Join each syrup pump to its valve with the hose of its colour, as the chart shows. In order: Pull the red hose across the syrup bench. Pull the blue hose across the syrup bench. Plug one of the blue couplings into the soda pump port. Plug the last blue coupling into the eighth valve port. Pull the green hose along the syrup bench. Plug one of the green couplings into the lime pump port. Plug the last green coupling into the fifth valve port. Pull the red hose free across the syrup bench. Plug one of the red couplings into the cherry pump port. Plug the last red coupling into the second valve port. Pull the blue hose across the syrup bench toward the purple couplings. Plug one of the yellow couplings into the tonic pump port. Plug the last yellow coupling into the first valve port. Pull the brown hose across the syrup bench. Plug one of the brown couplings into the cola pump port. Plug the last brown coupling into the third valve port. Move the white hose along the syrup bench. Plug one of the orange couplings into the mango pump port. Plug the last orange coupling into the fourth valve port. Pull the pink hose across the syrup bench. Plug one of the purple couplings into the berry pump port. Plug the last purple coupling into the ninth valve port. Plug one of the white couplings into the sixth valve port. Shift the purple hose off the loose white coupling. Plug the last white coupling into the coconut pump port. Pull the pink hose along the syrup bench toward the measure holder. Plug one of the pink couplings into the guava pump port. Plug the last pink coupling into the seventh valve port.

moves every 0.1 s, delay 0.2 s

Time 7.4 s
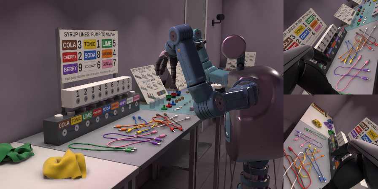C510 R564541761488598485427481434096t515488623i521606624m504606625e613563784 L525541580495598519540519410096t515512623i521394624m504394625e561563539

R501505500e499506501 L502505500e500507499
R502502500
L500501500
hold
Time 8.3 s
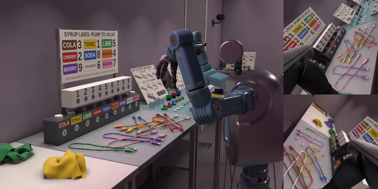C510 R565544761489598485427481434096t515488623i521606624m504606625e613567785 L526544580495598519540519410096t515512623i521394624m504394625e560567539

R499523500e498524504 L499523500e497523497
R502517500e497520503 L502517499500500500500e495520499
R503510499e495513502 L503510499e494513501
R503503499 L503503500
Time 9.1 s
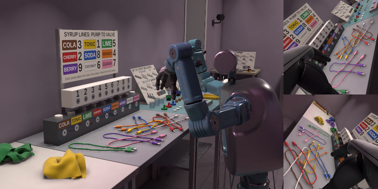C510 R565555761488598485427481434096t515488623i521606624m504606625e611578787 L526555580496598519540519410096t515512623i521394624m504394625e558578538

Lm500501500
Li498500500m500515500
Li496500500m500547485
Li495500500m501555465
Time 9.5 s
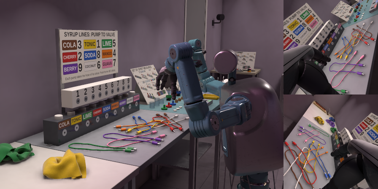C510 R565555761488598485427481434096t515488623i521606624m504606625e611578787 L526555580496598519540519410096t515512623i521394624m504395625e558578538

Lm502541453
Li498500500m502517465
hold
Lm500501494
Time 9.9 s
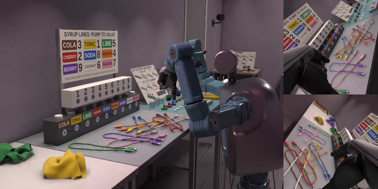C510 R565555761488598485427481434096t515488623i521606624m504606625e611578787 L526555580496598519540519410072t515512623i516396624m505454584e558578538

hold
B503502497
B511508490
B522515480
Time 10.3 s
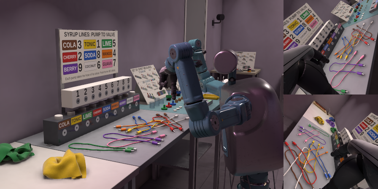C510 R565555761488598485427481434096t515488623i521606624m504606625e611578787 L526555580496598519540519410072t515512623i516394624m506456574e557578538

L497502499500500500500 B534522470
B542528463
B547531459
B549532457
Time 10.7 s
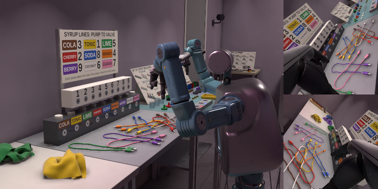C510 R560555762487598485422481440096t515488623i521606624m504606625e607578784 L509555584497598519533519408072t515512623i516394624m506456574e533578540

B548530457
B543527461
L501499501 B535523468
B525517477
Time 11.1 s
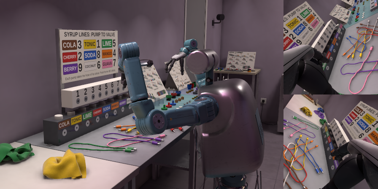C510 R551555764486598487415481451096t515488623i521606624m504606625e602578780 L477555595500598519521519404072t515512623i516394624m506456574e496578548

B514510487
hold
hold
hold
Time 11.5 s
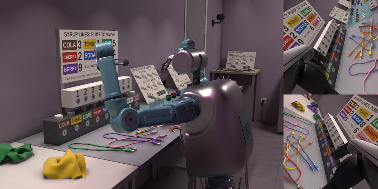C510 R548555766485598488412481456096t515488623i521606624m504606625e599578778 L463555601501598519515519403072t515512623i516394624m506456574e483578552

hold
hold
hold
hold
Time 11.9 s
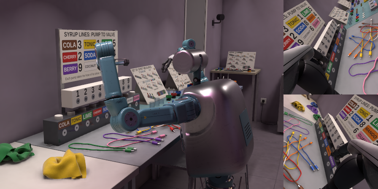C510 R548555766485598488412481456096t515488623i521606624m504606625e600578778 L464555601501598519515519403072t515512623i516394624m506456574e484578552

R497511487501496500500e511505500 L506510514500503500500t500495501i500504501e504504494
R493523473501491499500e522508499 L511520528499507501500t500490501i500510501e508506489
R492530466502486499500e526506498 L516527537498511501500t500488501i500512501e508504489
R491532463502483499500e519505498 L518529541498513501500t500489499i500513496e503505496
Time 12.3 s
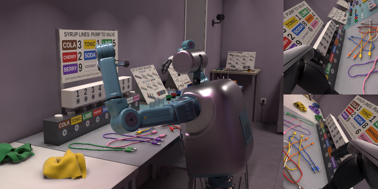C510 R547560760486598489415482450096t515488623i521606624m504606625e604580778 L466559607501598518510518402064t515507624i516400625m506456574e485579550

R491532464502481499500 L518532543498516501500t500489493i500513488e493510510
R491530466502481499500 L518532544498517501500t500488486i501513483e486515521
R491528468502481500500 L518531544499518501500t500489484i500510487e484516526
R492527469502481500500 L518530543499519502500t501490489i501510494e485516528
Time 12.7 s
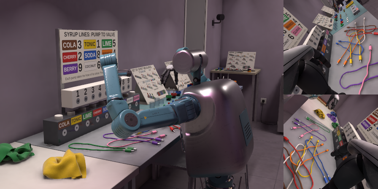C510 R543573745491599490431486429096t515488623i521606624m504606625e606583778 L473572624502599514488514402038t516491618i516419614m506456574e483583553

R493526470502481500500 L517530541499519503500t501488495i501510499e485516533
R493526470502481500500 L517529541498518503500t501490498i501512500e486516536
R493525471502482500500 L517528540499518503500t501489499i501505500e488515538
R493524472502482501500 L517527540499519503500i501505499e490514538
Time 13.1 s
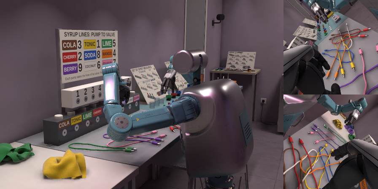C510 R540584732493599491453489412096t515488623i521606624m504606625e598590777 L481585642502599511462511408018t517477607i517432608m506456574e476590567

R493524472502481501500 L517527539499519502500i500502500
R493524472502481501500 L517527539499518503500t499505499i500505499
R493524471502481501500 L517527539500518503500t500497497i502511495m501500498
R493523471502481502500 L516526538500519503500t500499500i500501500m500500501
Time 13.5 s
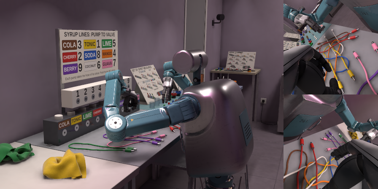C510 R537595720495600493479492403096t515488623i521606624m504606625e586596775 L488597659501600508437507422010t517471606i518436608m506456574e473596584

R493522472502482502500 L516525536500519503500m500500501
R494522473502482502500 L515524533500518504500t501500501i499494503
R494523473502481502500 L512522526501515503500
R494523474502481502500 L508520518501512502500i500499500
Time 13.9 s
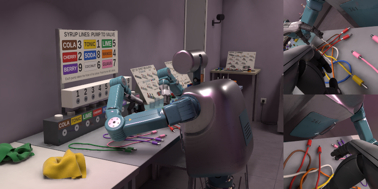C510 R535605708494600495507495400096t515488623i521606624m504606625e574603769 L495608675499600507418503443008t517470606i518438608m506456574e473600602

R495521479502483502500 L504512509501507501500
R497518486501487502500e490504492
R499511492500492501500e497500499
R500504498 L500500500500500500500
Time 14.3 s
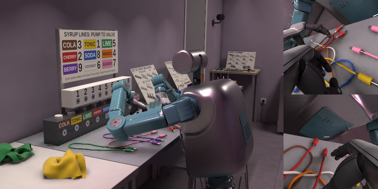C510 R533614699493600495531498405096t515488623i521606624m504606625e566607763 L497613680498600509412502453008t518470606i518437608m506456574e475602607

hold
hold
hold
R501502500
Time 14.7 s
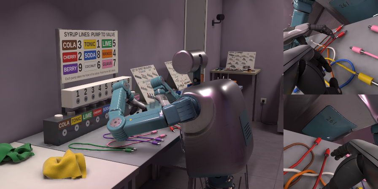C510 R533615699493600495534498406096t515488623i521606624m504606625e565607763 L497613680498600509412502453008t518470606i518437608m506456574e475602607

R501505501
R501506501
R501506501
R502505500
R502505500
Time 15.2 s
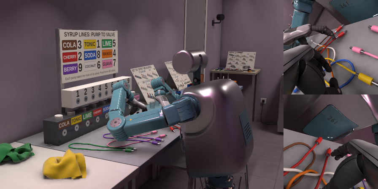C510 R533617699493600495534498406096t515488623i521606624m504606625e567608764 L497613680498600509412502453008t518470606i518437608m506456574e475602607

R501506501
R500506501
R500506500
R500505500501501501500
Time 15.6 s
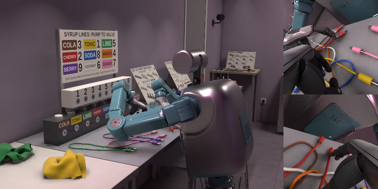C510 R534619699493600495534498406096t515488623i521606624m504606625e568610764 L497613680498600509412502453008t518470606i518437608m506456574e475602607

R500505500
R500506500500500500500
R500506500
R500500500
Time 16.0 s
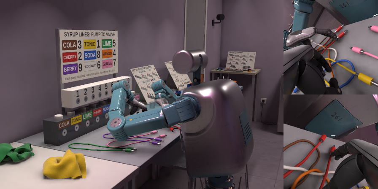C510 R534621699492600496533499406096t515488623i521606624m504606625e569610764 L497613680498600509412502453008t518470606i518437608m506456574e475602607

hold
Rt501500500
hold
Rt501500500
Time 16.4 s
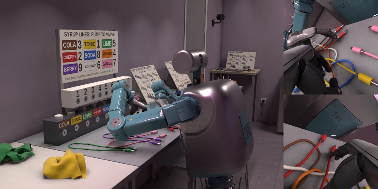C510 R534621699492600496533499406096t515488623i521606624m504606625e569610764 L497613680498600509412502453008t518470606i518437608m506456574e475602607

hold
hold
hold
R500502500
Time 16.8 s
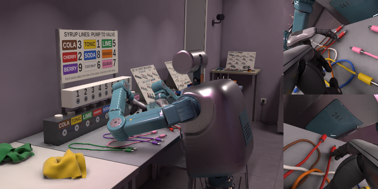C510 R534621699492600496533499406096t515487623i521606624m504606625e569610764 L497613680498600509412502453008t518470606i518437608m506456574e475602607

R500503500t502500500
hold
Rt502501500
hold
